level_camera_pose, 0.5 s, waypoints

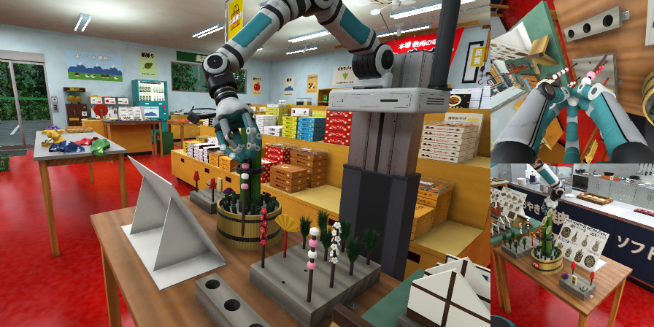R 3 119 628, 32 81 -50, 58 25 78, 10, tips 0 -12 145, 12 -4 146, 8 11 146, -8 11 145, -12 -4 146. Base. Camera 1190, 0 22 98, 100 -2 0
R501530407532581450558525578010t500500500i500500500m500500500r500500500l500500500 B500500500

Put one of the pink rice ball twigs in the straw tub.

R482520450535581453555523581018t500523483i467510472m479473473r520473474l533511472
